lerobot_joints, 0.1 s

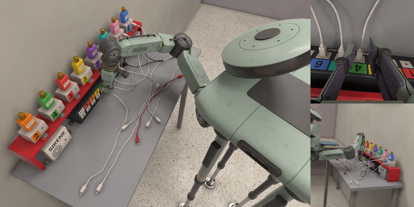R joints 27 103 -68 104 101 -102 49, 660 227 82, 14 9 -99, -53 84 0, 25. Torso joints 601. Base. Camera -11 538 894, 45 -40 -80, -67 -74 0
{"j1.pos": 26.8, "j2.pos": 103.3, "j3.pos": -67.7, "j4.pos": 104.2, "j5.pos": 101.5, "j6.pos": -101.5, "j7.pos": 48.8, "grip.pos": 21, "t1.pos": 600.6, "forward.pos": 0.0, "left.pos": 0.0, "turn_left.pos": 0.0}

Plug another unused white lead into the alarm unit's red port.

{"j1.pos": 28.1, "j2.pos": 105.1, "j3.pos": -67.0, "j4.pos": 107.2, "j5.pos": 105.5, "j6.pos": -100.0, "j7.pos": 42.0, "grip.pos": 21, "t1.pos": 601.3, "forward.pos": 0.1, "left.pos": 0.1, "turn_left.pos": 0.0}
